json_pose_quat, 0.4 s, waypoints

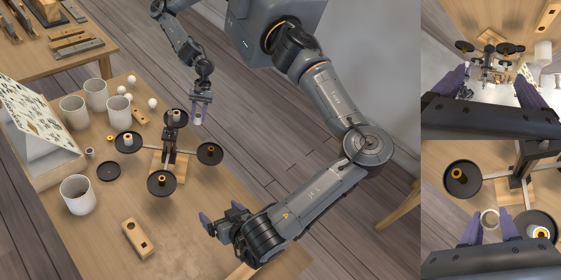R 209 27 231, 21 46 -86, 92 -40 1, 33. L 312 498 349, 7 -78 -62, 100 9 0, 94. Base. Camera 557 813 1145, -30 -56 -77, -93 34 12
{"right": {"position": [0.209, 0.027, 0.231], "rotation": [0.139, -0.807, -0.530, -0.220], "gripper": 0.033}, "left": {"position": [0.312, 0.498, 0.349], "rotation": [0.321, 0.608, 0.664, -0.294], "gripper": 0.094}, "base": [0.000, 0.000, 0.000]}

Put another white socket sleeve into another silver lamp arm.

{"right": {"position": [0.195, 0.162, 0.244], "rotation": [0.188, -0.654, -0.711, -0.177], "gripper": 0.000}}
